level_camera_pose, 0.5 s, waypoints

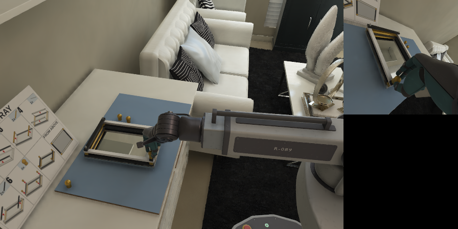R -58 747 713, 0 100 -1, -42 1 91, 16, tips 15 31 122, 24 62 122, 6 60 123, -8 30 73, -17 31 65. Base. Camera 839, 1 63 78, 100 -2 0
R485687428500600499458501591016t500500500i500500500m500500500r500500500l500500500 B500500500

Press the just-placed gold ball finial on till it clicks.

R485686428500600499458501591015i499500500r500500498l501500498
